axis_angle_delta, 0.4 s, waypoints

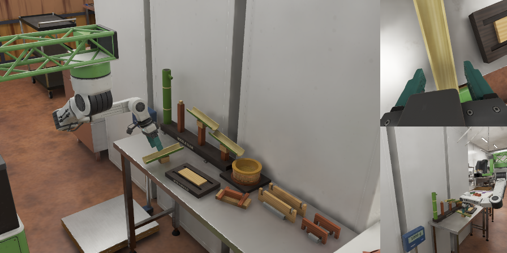R 692 164 92, 25 -28 -93, -14 -96 25, 70. Camera -197 -1295 1048, 54 72 -45, 80 -60 1

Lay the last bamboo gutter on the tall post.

position: 3.2 -0.7 -2.9; rotation: -0.86 0.48 -0.14 8.7
